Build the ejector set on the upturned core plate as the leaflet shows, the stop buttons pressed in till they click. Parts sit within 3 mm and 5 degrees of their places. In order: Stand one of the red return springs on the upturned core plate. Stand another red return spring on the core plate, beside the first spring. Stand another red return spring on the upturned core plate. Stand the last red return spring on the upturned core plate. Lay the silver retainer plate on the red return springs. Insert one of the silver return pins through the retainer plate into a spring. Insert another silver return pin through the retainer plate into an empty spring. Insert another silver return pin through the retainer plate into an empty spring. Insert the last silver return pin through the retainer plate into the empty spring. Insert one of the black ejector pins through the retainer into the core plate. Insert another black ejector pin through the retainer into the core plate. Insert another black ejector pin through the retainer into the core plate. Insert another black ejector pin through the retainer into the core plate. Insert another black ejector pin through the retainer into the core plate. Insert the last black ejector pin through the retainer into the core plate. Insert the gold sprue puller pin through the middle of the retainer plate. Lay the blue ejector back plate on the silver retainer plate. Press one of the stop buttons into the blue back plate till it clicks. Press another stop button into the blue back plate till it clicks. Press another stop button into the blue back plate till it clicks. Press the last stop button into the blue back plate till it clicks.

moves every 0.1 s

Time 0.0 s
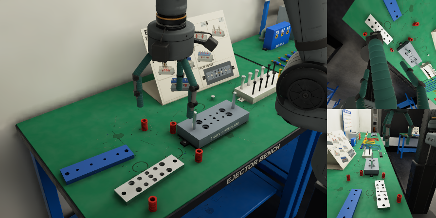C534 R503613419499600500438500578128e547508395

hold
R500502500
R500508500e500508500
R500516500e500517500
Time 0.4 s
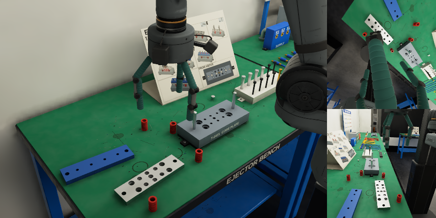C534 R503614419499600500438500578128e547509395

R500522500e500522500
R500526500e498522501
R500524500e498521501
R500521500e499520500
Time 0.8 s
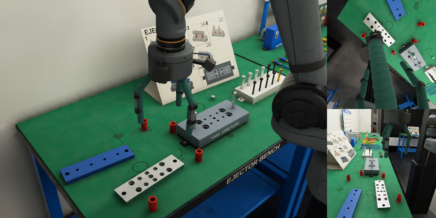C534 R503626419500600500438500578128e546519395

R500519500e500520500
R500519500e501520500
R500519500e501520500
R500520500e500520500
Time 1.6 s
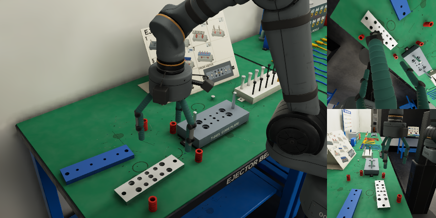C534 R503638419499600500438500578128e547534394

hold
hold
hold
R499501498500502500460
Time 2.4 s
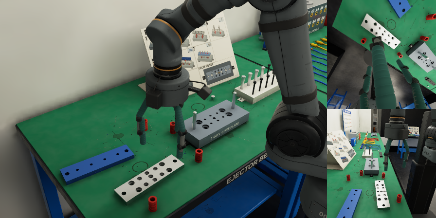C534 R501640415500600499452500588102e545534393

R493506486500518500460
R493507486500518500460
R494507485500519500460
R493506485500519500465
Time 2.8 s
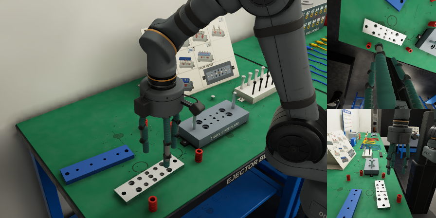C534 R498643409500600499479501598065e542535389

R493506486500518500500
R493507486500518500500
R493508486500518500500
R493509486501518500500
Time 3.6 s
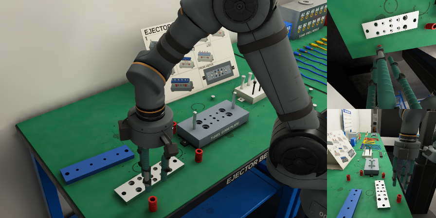C534 R492656397500600500532500595044e531539382

R497530494500507500500
R499521498500503501500
R500510499
R501503500
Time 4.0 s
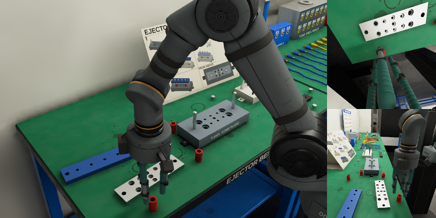C534 R491664396500600500536500593044e525543383

R500501500
hold
hold
hold
R500501500
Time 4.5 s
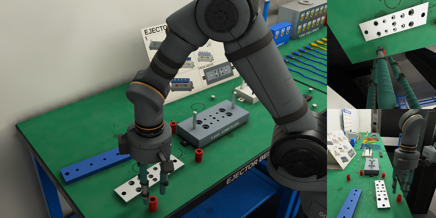C534 R491664396500600500536500593044e525543383

R501504501
R502510501
R502515501
R501517501
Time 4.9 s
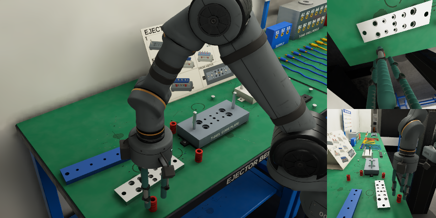C534 R492668396500600500536500593044e523545384

R500515500500500500493
R500510500
R500504500500500500470
R500502500
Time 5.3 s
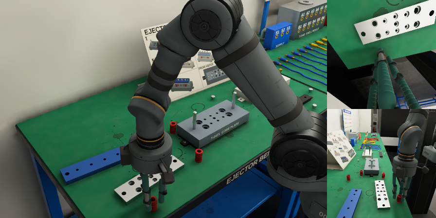C534 R492672396500600500536500593029e520548386

hold
hold
hold
hold
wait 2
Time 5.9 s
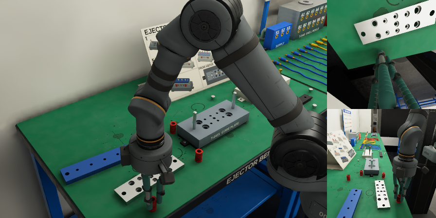C534 R492673396500600500536500593021e519548386

R500498500
R500493500
R501483501
R503475504
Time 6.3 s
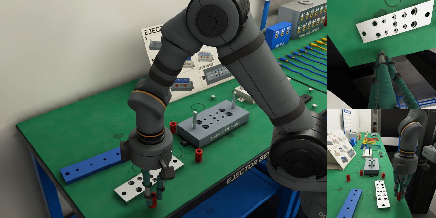C534 R492668397500600500536500593021e522546385

R510473514
R517475525
R524480535
R528486541
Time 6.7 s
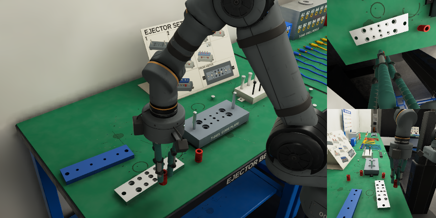C534 R501657408499600500536500593021e533539389

R530490544
R530492546
R531493545
R531493545
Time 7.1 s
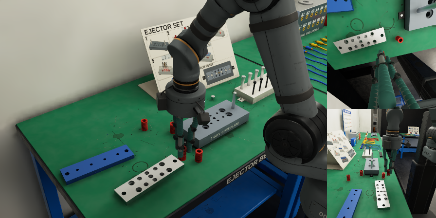C534 R513654426499600500536501593021e543537400

R531493545
R531493546
R531493545
R531493545
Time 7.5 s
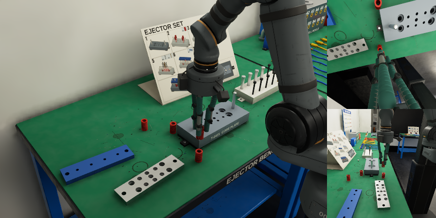C534 R528651448499600500536501593021e551536411

R531492545
R531493545
R531493545
R530493545
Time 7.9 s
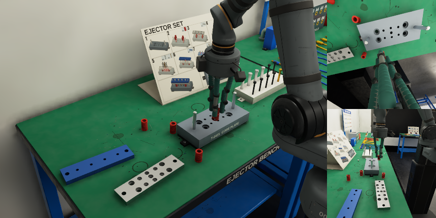C534 R542647467500600500536501593021e560538423

R531495545
R530499545
R526507540
R521516532
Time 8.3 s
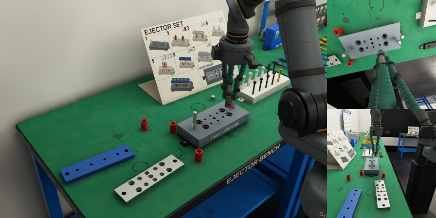C534 R555649486500600499536501593021e567543437

R513524520
R507526510
R502519503
R500510500
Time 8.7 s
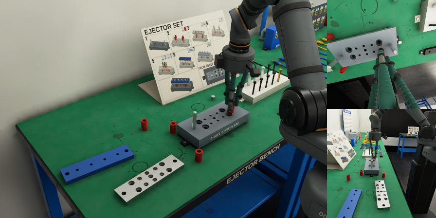C534 R558658490500600500536500593021e568548444

hold
R500501499
hold
hold
hold
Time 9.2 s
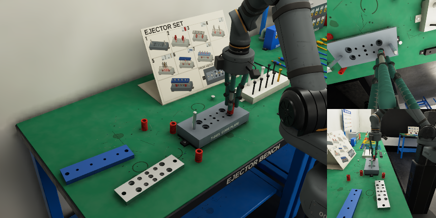C534 R558659490500600500536500593021e568548445

R499500501
R499502502
R499503502
R499504502
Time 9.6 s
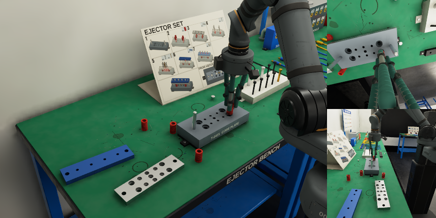C534 R557660490500600500536500593021e568549445

R499505501
R499506500
R500506500
R500505500
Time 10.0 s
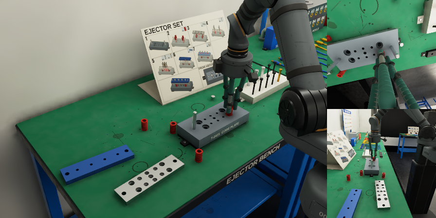C534 R557662490500600500536500593021e567550447

R500503500
hold
hold
R500500500500500500510
R500500500500500500507
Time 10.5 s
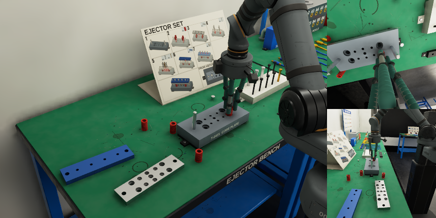C534 R557663490500600500536500593022e567550447

hold
hold
hold
hold
R500498500
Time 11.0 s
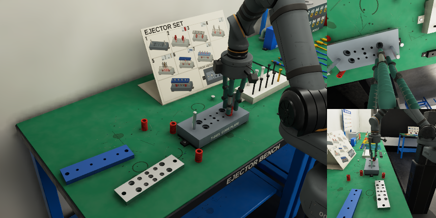C534 R557663490500600500536500593028e567550447

R500495500
R499489500
R496484500
R487485499
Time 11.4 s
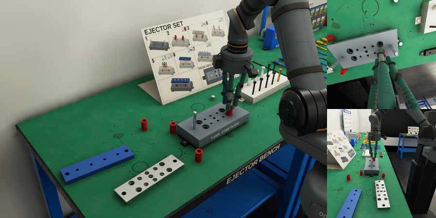C534 R556657491500600500536500593028e567549445

R475488498500500501516
R462494496
R455498495
R451501495
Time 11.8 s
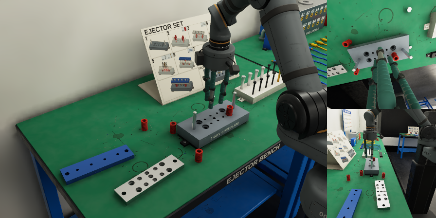C534 R539655489499600500536500593044e560549442

R450502496501500501500
R449503496
R449502495501500501500
R450502495
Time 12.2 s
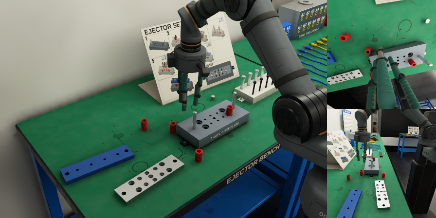C534 R516656487499600501537500593044e547555441

R450503495501500501500
R450503496
R450503496502500502500
R452506496
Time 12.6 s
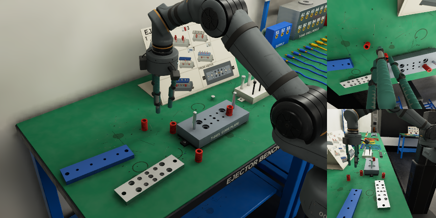C534 R495657485498600502537499593044e534565441

R455508496
R466511498
R479513500
R490510501
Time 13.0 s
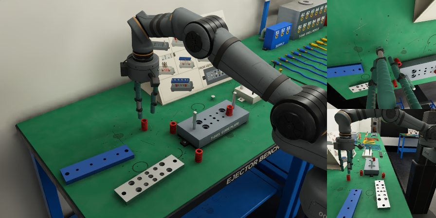C534 R482662484498600502537499593044e525578441

R496505501501500501500
hold
R500501500
hold
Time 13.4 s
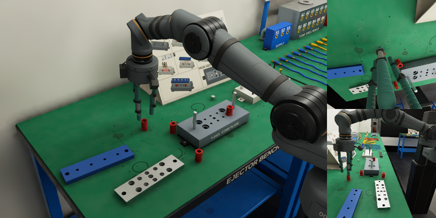C534 R482663484497600503537498593044e525579441

hold
hold
R500501500
R500504500
R502510498499500500500
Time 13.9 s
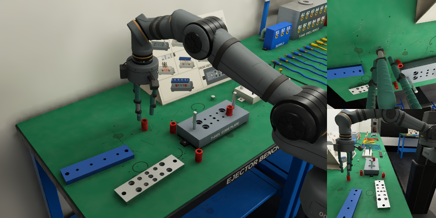C534 R482664484497600503537498593044e525579441

R503515497499500499500
R502517498
R500517499500500500493
R500511500
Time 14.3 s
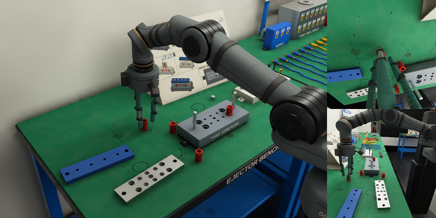C534 R482671483498600502537499593044e524582441

R500505500500500500468
R500502500
hold
R500501500
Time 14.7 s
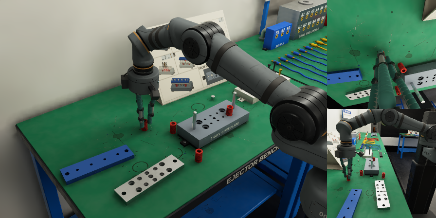C534 R482672483498600502537499593023e524583441

hold
hold
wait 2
R500499500
R500495500
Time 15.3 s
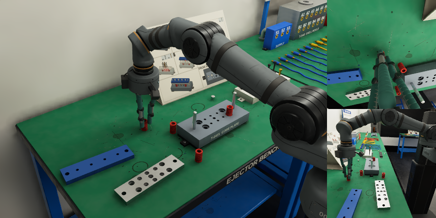C534 R482672483498600502537499593022e524582441

R501484500
R503475501
R512470503
R522470505
